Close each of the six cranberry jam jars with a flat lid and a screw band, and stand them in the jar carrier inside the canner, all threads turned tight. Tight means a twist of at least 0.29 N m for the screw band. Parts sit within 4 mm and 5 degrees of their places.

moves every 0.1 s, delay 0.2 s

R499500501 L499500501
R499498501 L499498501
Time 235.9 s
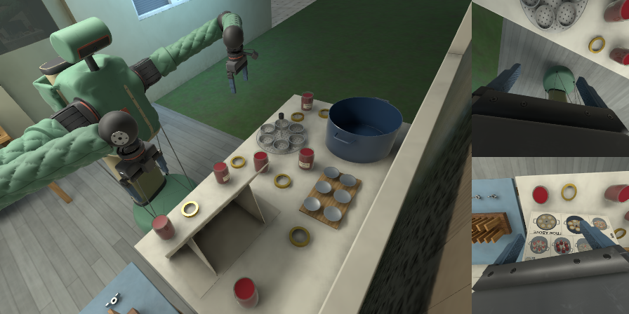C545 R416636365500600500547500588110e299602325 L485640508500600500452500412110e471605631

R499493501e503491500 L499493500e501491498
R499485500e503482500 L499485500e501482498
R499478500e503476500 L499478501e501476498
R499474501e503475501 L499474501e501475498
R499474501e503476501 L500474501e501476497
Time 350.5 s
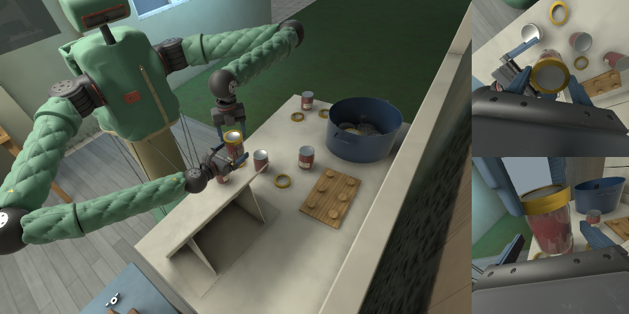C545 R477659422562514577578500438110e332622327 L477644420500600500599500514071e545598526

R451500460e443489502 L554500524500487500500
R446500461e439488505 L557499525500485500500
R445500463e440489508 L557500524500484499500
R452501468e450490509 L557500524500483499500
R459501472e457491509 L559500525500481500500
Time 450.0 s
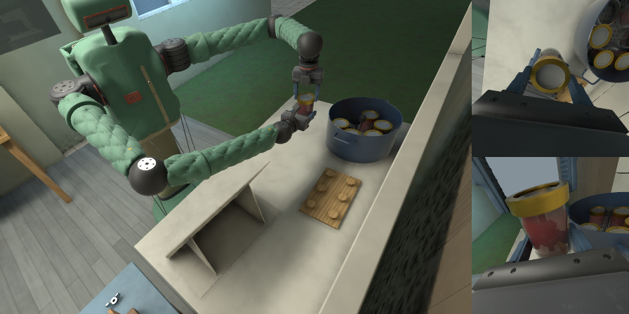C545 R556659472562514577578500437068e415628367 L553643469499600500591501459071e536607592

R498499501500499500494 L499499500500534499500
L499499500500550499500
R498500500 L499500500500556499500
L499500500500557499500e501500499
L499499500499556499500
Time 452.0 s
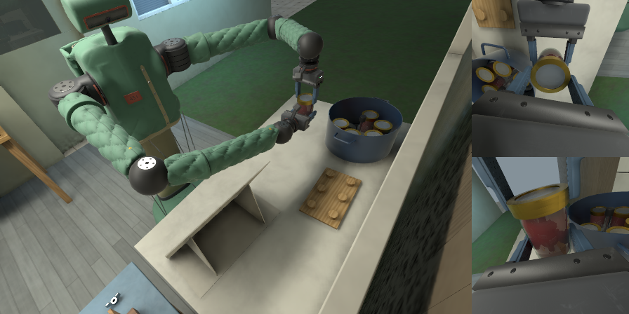C545 R556659472562514577578500438068e415627367 L553644469500600500442500581071e536608592

L499499500500556500500
L498500500500557499500
L499499501500556499500e501498498
L498499500500545500500
L498499500500524500500
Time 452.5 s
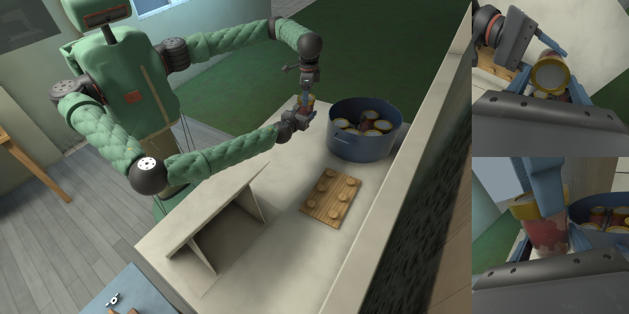C545 R556659472563514577577500437067e415628367 L553644469500600500540500592071e536609592

hold
hold
R498499500500499500540
R498499500500499500540
R498499500500498500540
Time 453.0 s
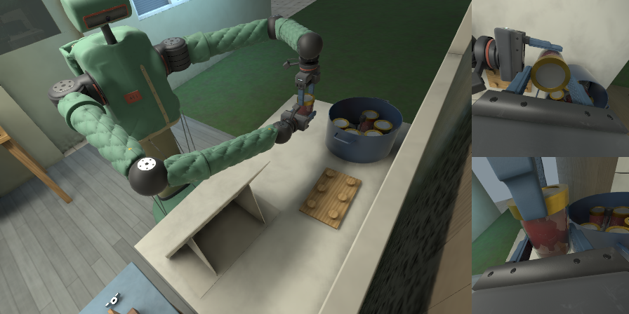C545 R556659472563514577577500437067e415628367 L553644469500600500565500576071e536608592

R499500501500499500522
hold
hold
R497500499 L500498500
R493500494 L505498502
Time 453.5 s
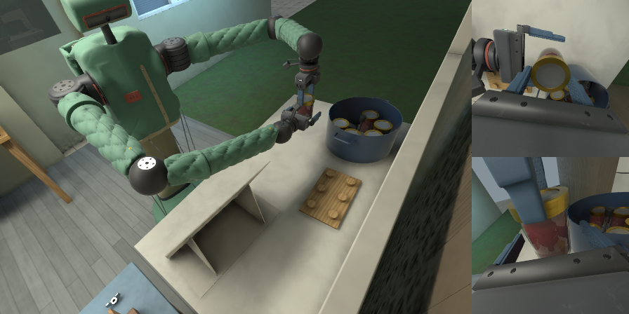C545 R556659472562514577578500437110e415627367 L553644469500600500566500575071e536608592

R488500487 L512499505500499500500
R478499477 L525499509500497500500
R469497468 L538499512500494500500
R462487466 L548500516500492499500
R459478472 L553500518500490499500
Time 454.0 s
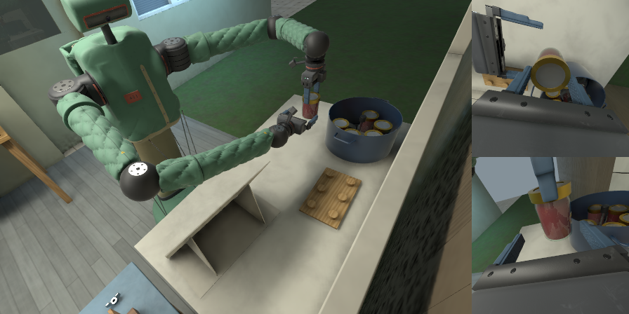C545 R550659465562514577578500437110e410627362 L562644472499600500563500577071e535608593

R453477474e461475470 L558500520500489500500e502498499
R449484477 L557500519500489500500e503497493
R444492474 L557499518500489499500e504498490
R441501474 L552499516500490499500
R440508473 L543499514500493499500
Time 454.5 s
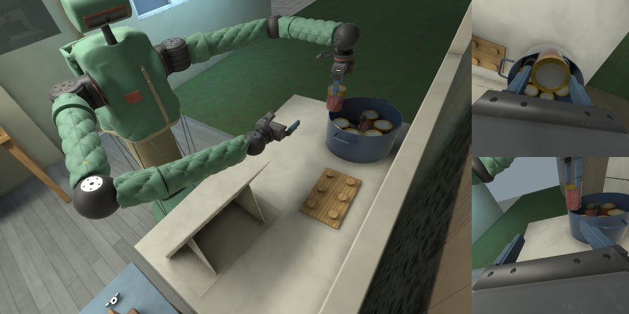C545 R529650451563514577578500437110e388619345 L588645481499600500549500587071e535608594

R439513473 L535500513500495499500
R442515475e445504483 L522499508500497499500
R444515475 L513499505500498500500
R451512479 L505498501
R460511483
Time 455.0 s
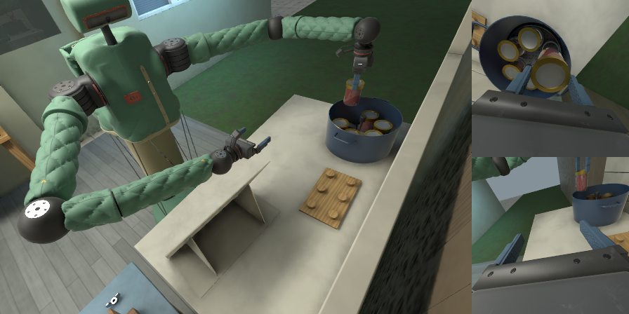C545 R496655434563514577577500437110e358621332 L610646489500600500538500592071e536608590

R474508489
R483505493 L499499501
R492502497
hold
hold
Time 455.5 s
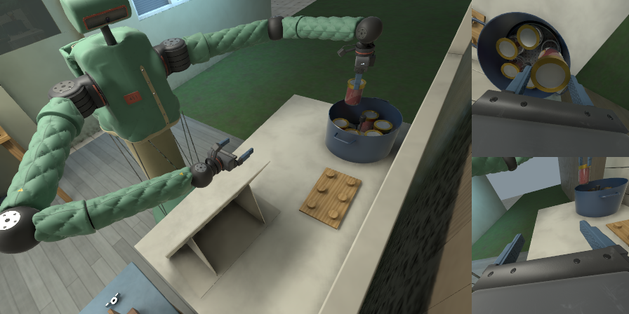C545 R481659427562514577578500437110e339624328 L612646489500600500538500593071e537609590

hold
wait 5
L499504501
L499512500
L499526500
L499538500e500506499
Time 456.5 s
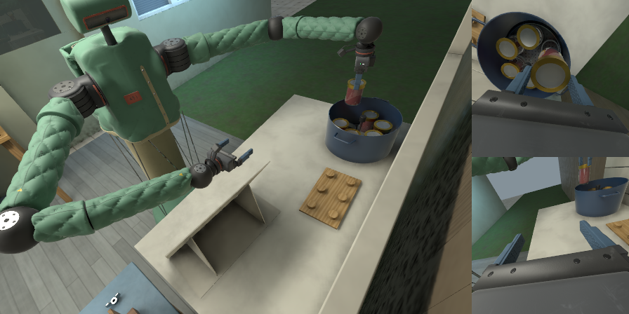C545 R481659427562514577578500437110e338624328 L612646489500600500538500593071e537609590

L499547501e500506499
L499546500500500499500
L498543500
L498535500
L498522500
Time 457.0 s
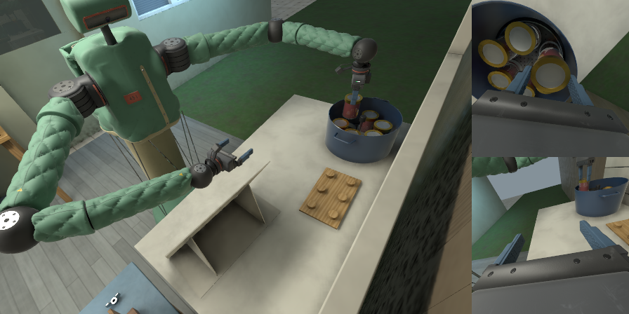C545 R481659427562514577578500437110e338624328 L612667489500600500538500593071e536613591

L498513500
L499505500
hold
hold
hold
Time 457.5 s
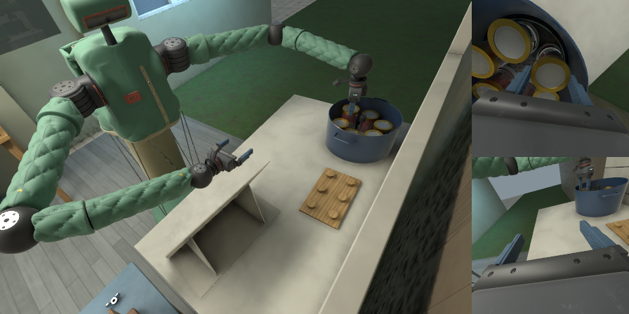C545 R481659427562514577578500437110e338624328 L612680489501600500538500593071e536616590

hold
L498499500
L498501499
L499504499
L499507499
L499510500
L499511501
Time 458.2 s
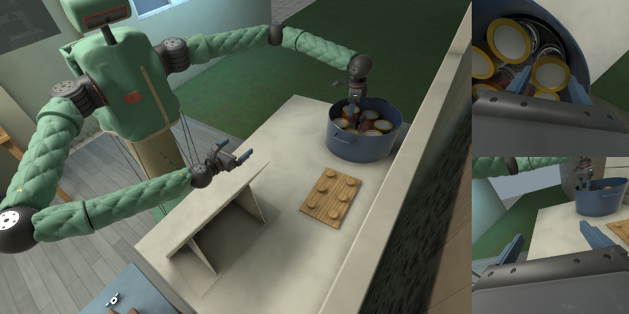C545 R481659427562514577578500437110e338624328 L612680489501600500538500593071e536616590

L499510501
L498507500
L498502500
hold
hold
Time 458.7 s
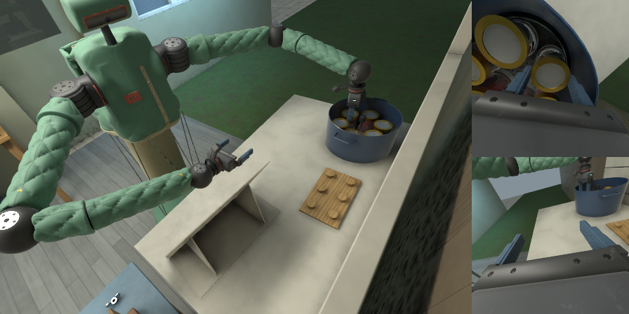C545 R481659427562514577578500437110e338624328 L612686489501600500538500593071e536618589

L499501500500500500510
L499501500500500500508
hold
hold
L499496501
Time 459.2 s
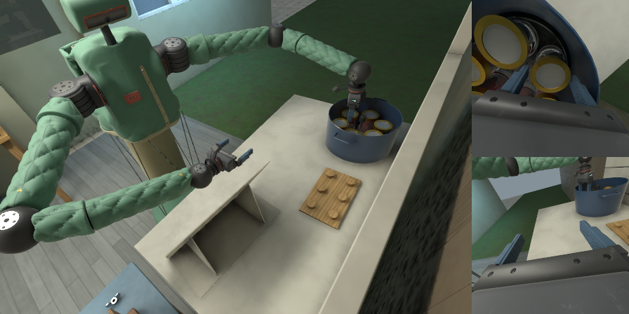C545 R481659427562514577578500437110e338624328 L612687489500600500538500593081e536618589

L499488501
L498474500
L498457500
L492448502e500485503
L482450505
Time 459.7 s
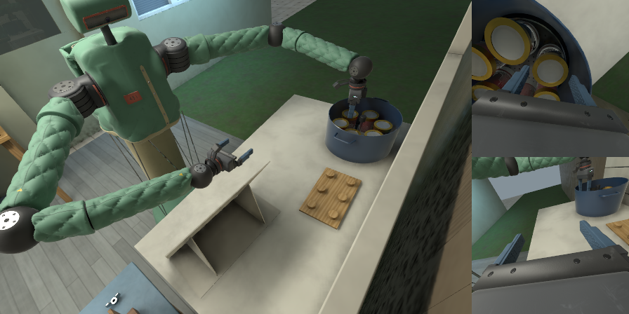C545 R481659427562514577578500437110e338624328 L612679489500600500538500593079e536617590

L469455508
L456459512
L453463513
L459469513
L468476509
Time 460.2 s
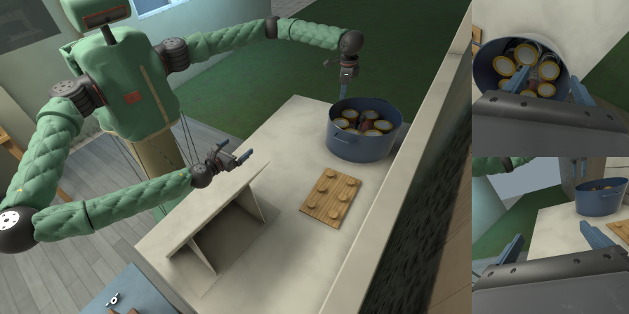C545 R481659427562514577578500437110e338624328 L597654493501600500538500593079e532610599

L479485506
L488493503
hold
hold
hold
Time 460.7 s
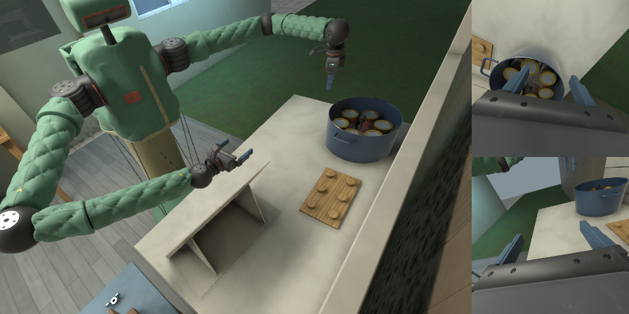C545 R481659427562514577578500437110e338624328 L585645496501600500538500593079e528608607

hold
hold
hold
hold
hold
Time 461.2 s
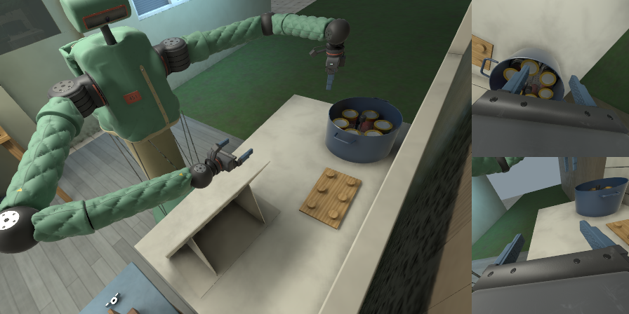C545 R481659427562514577578500437110e338624328 L585645496500600500538500593079e528608607

hold
hold
hold
hold
hold
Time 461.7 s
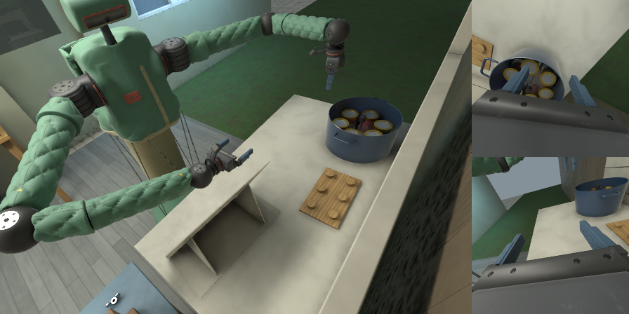C545 R481659427562514577578500437110e338624328 L585645496500600500538500593079e528608607

done
